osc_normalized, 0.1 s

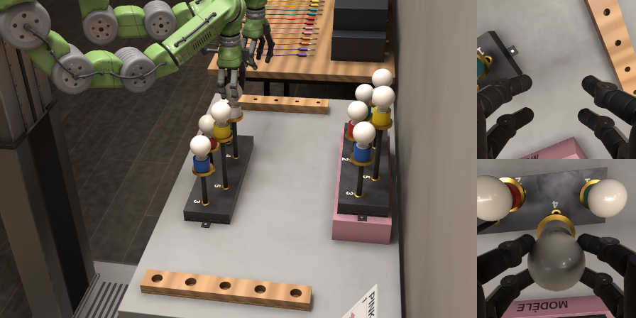R 482 167 263, 0 0 -100, 6 100 0, 39, tips 19 -27 145, 18 27 146, -18 27 146, -18 -28 146. L 513 404 251, 0 0 -100, 49 87 0, 46, tips 19 31 147, 18 -31 146, -18 -31 146, -18 31 147. Base. Camera 844 -1428 1121, -18 81 -56, 98 19 -4

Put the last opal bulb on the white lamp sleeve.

[0.000, 0.000, 0.000, -0.001, 0.001, -0.333, 0.62, 0.000, 0.000, 0.000, 0.000, 0.000, 0.000, 0.000, 0.000, 0.000, 0.000, 0.000, 0.000, 0.000, 0.000, 0.000, 0.000, 0.000, 0.000, 0.27, 0.000, 0.000, 0.000, 0.000, 0.000, 0.000, 0.000, 0.000, 0.000, 0.000, 0.000, 0.000, 0.000, 0.000, 0.000]
